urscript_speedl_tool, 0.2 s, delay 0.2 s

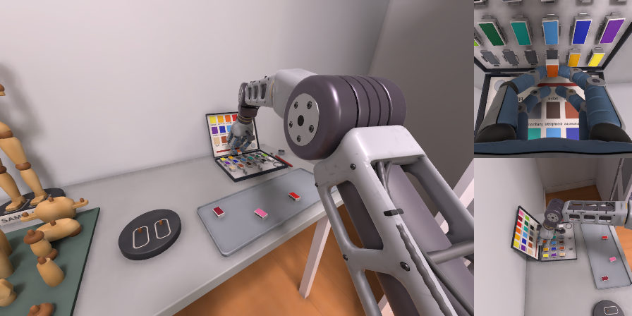R 0 248 684, -20 90 38, -88 1 -47, 15, tips 19 -16 147, 18 15 147, -18 11 145, -18 -11 145. Base. Head 18 24. Camera 303, 0 40 92, 100 0 0

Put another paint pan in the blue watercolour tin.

speedl(in_tool([0.022, 0.007, 0.047, -0.02, 0.01, -0.04]), a=5)
rq_move(255)
set_thumb([0.000, 0.000, 0.000])
set_index([0.000, 0.000, 0.000])
set_middle([0.000, 0.000, 0.000])
set_ring([0.000, 0.000, 0.000])
set_base([0.000, 0.000, 0.00])
set_head([0.00, 0.00])
